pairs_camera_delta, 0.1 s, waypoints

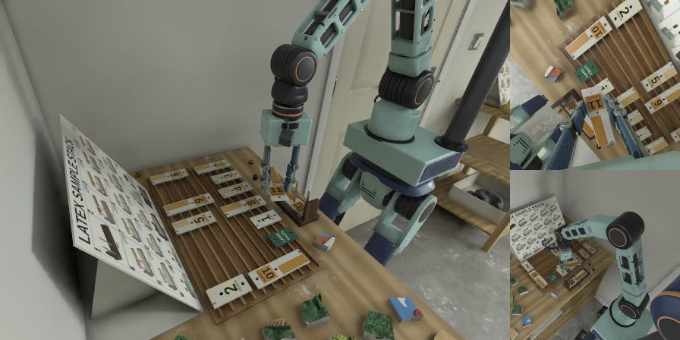R 54 36 698, -7 84 54, -98 5 -19, 41. Base. Camera 533, 7 -83 -55

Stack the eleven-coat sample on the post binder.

position x=+13 y=-6 z=+5 rotation rx=+0.5 ry=-4.2 rz=-3.3 grip=-9 | base forward=+0 left=+1 turn_left=+0.0
